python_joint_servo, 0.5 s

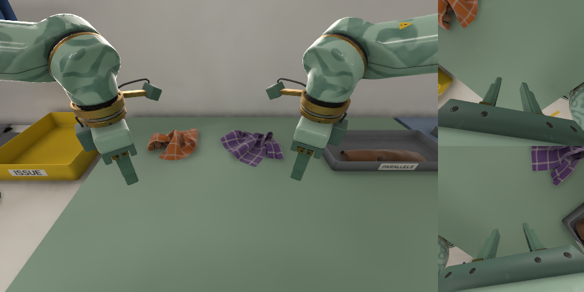R joints 142 32 -124 104 -89 85 -26, 508 -165 1021, 10 -1 -100, 87 -49 9, 50. L joints 140 38 -118 109 -94 91 -24, 487 175 1026, 9 0 -100, -85 -51 -8, 40. Torso joints 248. Base. Head 0 36. Camera 192 0 1297, 81 0 -59, 0 -100 0
right.servo_j([2.477, 0.560, -2.161, 1.821, -1.556, 1.487, -0.458])
right.gripper.move(0.050)
left.servo_j([2.441, 0.658, -2.065, 1.905, -1.646, 1.583, -0.414])
left.gripper.move(0.040)
torso.move(0.248)
base.move(0.000, 0.000, 0.000)
head.move(0.000, 0.633)

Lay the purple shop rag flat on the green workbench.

right.servo_j([2.452, 0.543, -2.156, 1.787, -1.563, 1.465, -0.385])
right.gripper.move(0.036)
left.gripper.move(0.041)
head.move(0.000, 0.628)
